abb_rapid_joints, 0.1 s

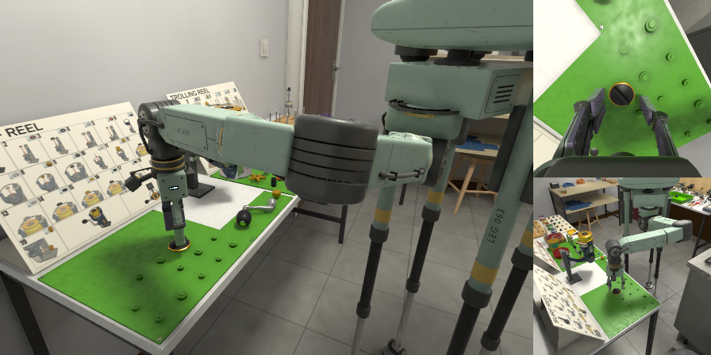R joints -24 105 90 102 75 87 -71, 668 -232 47, 0 0 -100, 11 99 0, 57. Torso joints 600. Base. Camera 791 367 431, -46 -79 -41, -87 50 1
MoveAbsJ [-24.4,104.9,90.5,102.4,75.3,86.5,-70.9], vmax, fine, tool0;
g_MoveTo 56.5;
Set_torso [599.7];
Set_base [0.0,0.0,0.0];

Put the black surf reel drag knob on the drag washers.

MoveAbsJ [-24.2,104.0,91.7,102.9,76.5,85.4,-71.4], vmax, fine, tool0;
Set_base [-0.1,-0.2,0.0];
